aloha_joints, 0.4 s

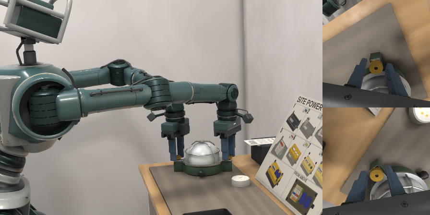R joints 92 1 -111 30 -70 81 77, 633 -95 64, 0 0 -100, -76 -65 0, 36. L joints 95 8 -103 79 97 -79 21, 478 -20 63, 1 0 -100, 76 65 0, 37. Torso joints 310. Base. Camera -58 -1662 545, 28 94 -18, 95 -29 -5
[1.654, 0.134, -1.797, 1.383, 1.689, -1.374, 0.366, 0.34, 1.611, 0.018, -1.944, 0.531, -1.225, 1.419, 1.348, 0.33, 0.310, 0.000, 0.000, 0.000]

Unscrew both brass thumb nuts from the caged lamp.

[1.655, 0.134, -1.796, 1.383, 1.690, -1.375, 0.374, 0.14, 1.611, 0.018, -1.944, 0.531, -1.225, 1.420, 1.347, 0.13, 0.310, 0.000, 0.000, 0.000]
